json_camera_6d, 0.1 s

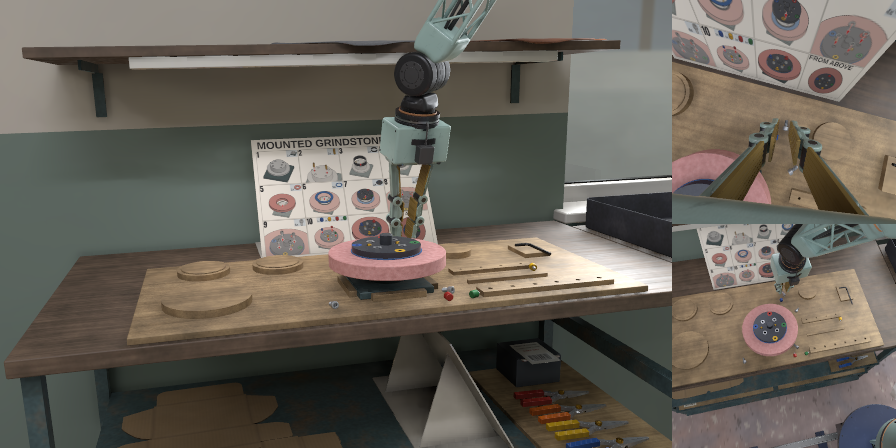R 148 10 1362, -6 91 42, 94 -8 32, 21. Base. Camera 381, -3 -98 -21
{"arm": {"position": [0.148, 0.010, 1.362], "rotation": [-0.322, -0.415, 0.851, 0.945, -0.084, 0.317], "gripper": 0.021}, "base": [0.000, 0.000, 0.000]}

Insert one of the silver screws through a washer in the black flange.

{"arm": {"position": [0.152, 0.023, 1.371], "rotation": [-0.321, -0.439, 0.839, 0.945, -0.092, 0.314], "gripper": 0.021}, "base": [0.000, 0.000, 0.000]}
